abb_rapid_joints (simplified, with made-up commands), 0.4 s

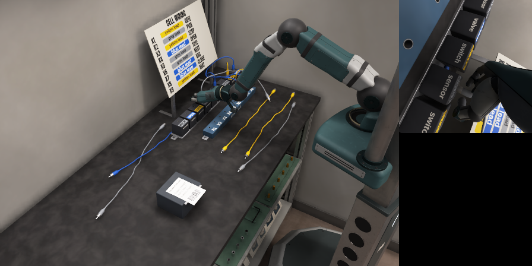R joints -17 60 95 -43 -73, 745 176 78, 82 -36 -45, 40 92 0, 18, tips 17 24 106, 17 71 107, 7 43 70. Torso joints 730. Base. Camera -352 1096 1027, 59 -50 -63, -64 -77 0
MoveAbsJ [-16.6,59.9,94.7,-43.3,-73.0], v10, fine, tool0;
g_MoveTo 17.9;
Set_thumb [17.1,24.0,106.4];
Set_index [17.0,70.7,107.4];
Set_middle [6.8,43.1,69.8];
Set_torso [730.2];
Set_base [0.0,0.0,0.0];

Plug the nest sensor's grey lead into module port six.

MoveAbsJ [-19.3,52.1,105.4,-46.1,-73.0], v150, fine, tool0;
g_MoveTo 16.5;
Set_thumb [17.0,24.1,106.5];
Set_index [17.3,69.5,107.5];
Set_middle [5.8,43.7,73.4];
